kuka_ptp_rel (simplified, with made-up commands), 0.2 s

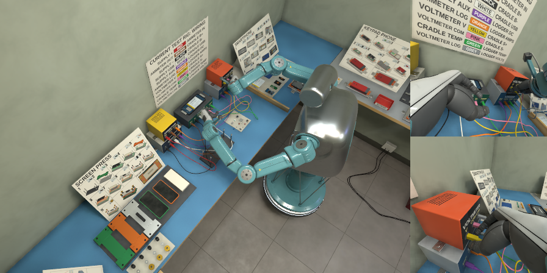R joints 118 -2 -107 62 -113 109 -7, 671 -108 142, 59 -14 -79, -23 -97 0, 8, tips 15 31 125, 15 64 125, 7 44 74. L joints 75 43 -45 83 -75 53 -150, 643 139 169, -17 -87 -47, -98 20 0, 11, tips 15 -28 125, 15 -66 125, 6 -43 74. Torso joints 171. Base. Camera 248 1055 1474, 24 -48 -85, -90 -44 -1

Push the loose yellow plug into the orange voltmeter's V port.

R: PTP_REL {A1 -0.03, A2 -0.05, A3 -0.04, A4 -0.11, A5 -0.01, A6 -0.06, A7 -0.04}
R: GRIP(0.6)
R: SET_thumb({thumb_x 0.1, thumb_y 2.8, thumb_z 0.1})
R: SET_index({index_x 0.0, index_y -2.5, index_z 0.1})
L: GRIP(11.2)
